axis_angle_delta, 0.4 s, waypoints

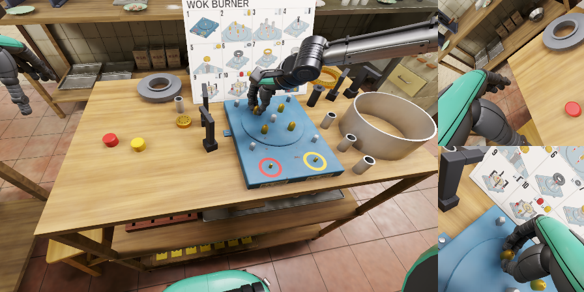R 563 -211 55, -2 1 -100, 98 22 -1, 11, tips 14 34 124, 24 60 125, 7 60 125, -10 43 56, -22 42 51. L 543 298 178, 0 0 -100, -100 -2 0, 96, tips 15 12 123, 21 -106 124, 4 -106 125, -13 -107 122, -28 -104 102. Base. Head -10 42. Camera 148 -14 423, 61 -13 -78, -17 -99 3

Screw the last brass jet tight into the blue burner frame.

right position: 0.0 0.0 0.1; rotation: -0.01 0.00 -1.00 44.2; gripper: 0.0; thumb: 0.3 1.0 -0.3; index: -0.1 -0.6 -0.2; middle: 0.0 -0.6 -0.2; ring: 0.0 0.0 0.0; little: 0.1 -0.1 0.1
left position: 0.0 0.0 0.0
base: 0.0 0.0 0.0
